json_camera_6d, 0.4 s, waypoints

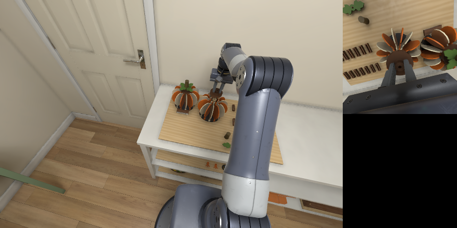R 253 -132 801, -1 60 80, -97 -18 13, 22. Base. Camera 1588, 0 -61 -79
{"arm": {"position": [0.253, -0.132, 0.801], "rotation": [-0.222, 0.778, -0.588, -0.975, -0.182, 0.127], "gripper": 0.022}, "base": [0.000, 0.000, 0.000]}

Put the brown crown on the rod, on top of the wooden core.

{"arm": {"position": [0.257, -0.128, 0.803], "rotation": [-0.222, 0.775, -0.592, -0.975, -0.176, 0.135], "gripper": 0.018}, "base": [0.000, 0.000, 0.000]}
